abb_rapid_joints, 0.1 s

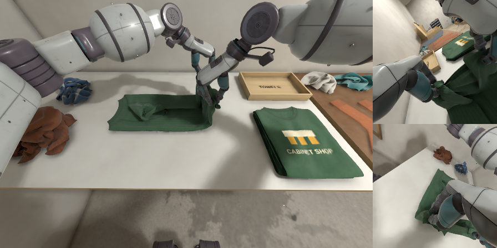R joints 138 51 -104 116 112 -57 -29, 615 -94 159, 0 -12 -99, 4 99 -12, 3, tips 21 35 153, 30 58 153, 6 58 153. L joints 119 27 -84 81 116 -57 -43, 801 -87 158, 1 -17 -99, -3 98 -17, 3, tips 20 -43 153, 28 -67 155, 5 -66 155. Torso joints 351. Base. Head 0 52. Camera 235 0 494, 62 0 -79, 0 -100 0
T_ROB_R: MoveAbsJ [138.1,51.2,-103.9,116.5,111.6,-56.8,-29.0], vmax, fine, tool0;
T_ROB_R: g_MoveTo 2.7;
T_ROB_R: Set_thumb [21.2,34.6,152.8];
T_ROB_R: Set_index [29.7,57.9,153.2];
T_ROB_R: Set_middle [6.4,57.6,153.2];
T_ROB_L: MoveAbsJ [119.0,27.2,-83.8,81.2,115.9,-56.5,-43.0], vmax, fine, tool0;
T_ROB_L: g_MoveTo 3.0;
T_ROB_L: Set_thumb [19.9,-43.2,153.2];
T_ROB_L: Set_index [27.8,-67.3,155.0];
T_ROB_L: Set_middle [4.6,-66.0,154.8];
Set_torso [351.3];
Set_base [0.0,0.0,0.0];
Set_head [0.0,52.0];

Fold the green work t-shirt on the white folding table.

T_ROB_R: MoveAbsJ [139.4,46.8,-103.7,115.7,110.9,-57.1,-24.8], vmax, fine, tool0;
T_ROB_R: g_MoveTo 0.0;
T_ROB_R: Set_thumb [25.0,68.6,140.5];
T_ROB_R: Set_index [28.5,38.2,143.1];
T_ROB_R: Set_middle [7.1,49.5,148.2];
T_ROB_L: MoveAbsJ [118.1,30.2,-81.7,82.0,117.6,-58.1,-45.1], vmax, fine, tool0;
T_ROB_L: g_MoveTo 0.1;
T_ROB_L: Set_thumb [25.1,-78.9,138.2];
T_ROB_L: Set_index [29.0,-41.7,143.2];
T_ROB_L: Set_middle [6.5,-52.5,147.7];
Set_base [-0.1,0.0,0.0];
